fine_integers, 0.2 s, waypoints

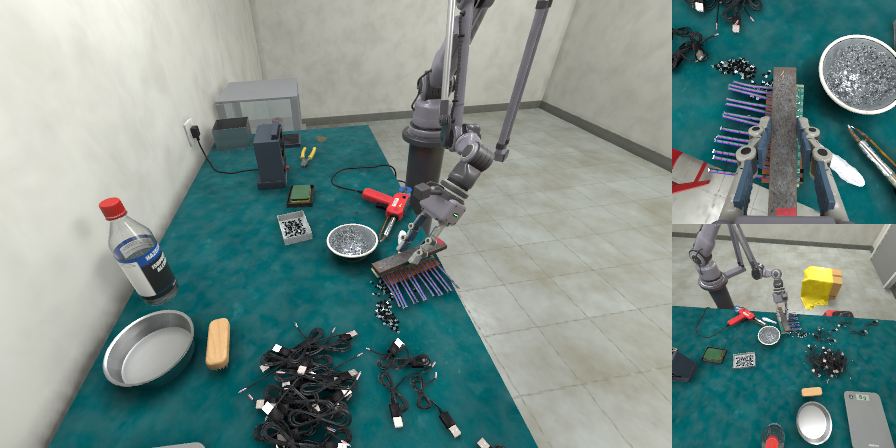R 443 185 807, 53 -25 -81, -42 -91 0, 31. Camera 934 398 1282, -60 -52 -61, -63 77 -4
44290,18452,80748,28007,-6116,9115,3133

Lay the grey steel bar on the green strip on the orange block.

43816,17802,80794,27656,-6936,8983,34
